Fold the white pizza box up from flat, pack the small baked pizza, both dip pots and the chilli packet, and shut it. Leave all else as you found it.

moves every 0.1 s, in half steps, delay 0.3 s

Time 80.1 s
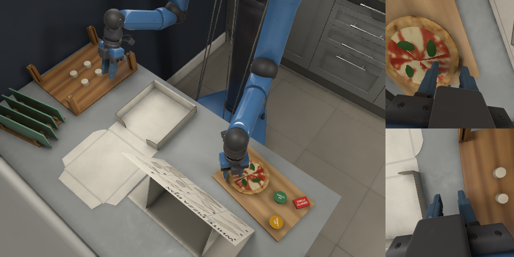C556 R408742482475592469423500563032e476719552 L529770382505600500401505490042e557710457

L502502500500500500491
L504502500
L508502501500500500482
L510500501
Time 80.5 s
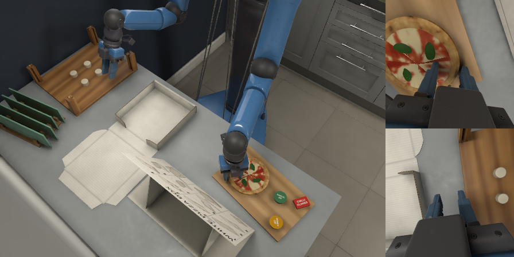C556 R408742482475592469423500563032e476719552 L529773382505600500401505490042e557710456

L510500501500500500490
L510500503
L510500503500500500497
L508500501
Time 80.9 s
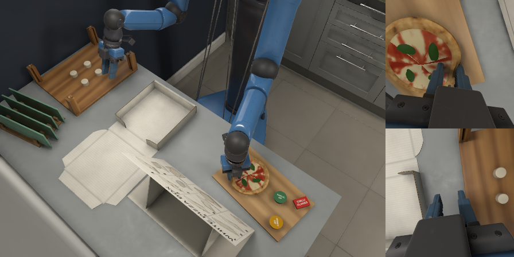C556 R408742482475592469423500563032e476719552 L531773382505600500401505490018e558710456

hold
hold
hold
L500502500500500500497
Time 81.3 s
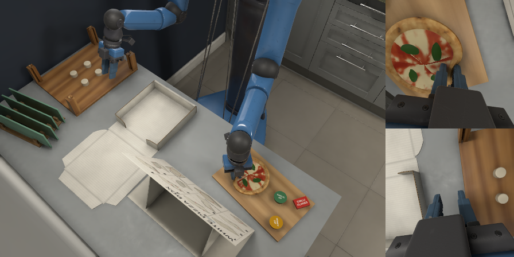C556 R408742482475592469423500563032e476719552 L532772383505600500401505490014e558711457

L500502500500500500496
L504490500
L508472501
L514456501498500502500
L518444501494500505497
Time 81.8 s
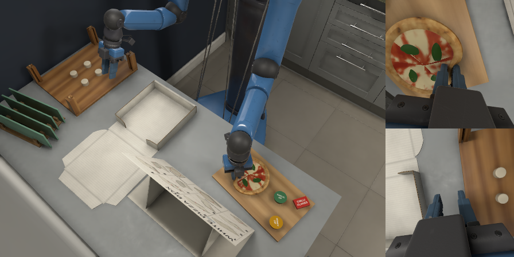C556 R408742482475592469423500563032e476719552 L532773383505600500401505490011e558711457

L520438504489500509500
L520432504487500511500
L518426501485500513500
L516420501483500515500
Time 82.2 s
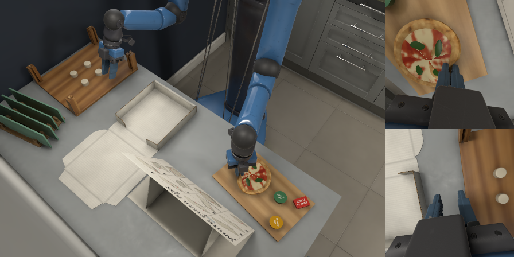C556 R408742482475592469423500563032e476719552 L535764383503600498401503490006e560712459

L516418503481500516500
L516414503479500516500
L509420509481500514500
L495432518483500515500
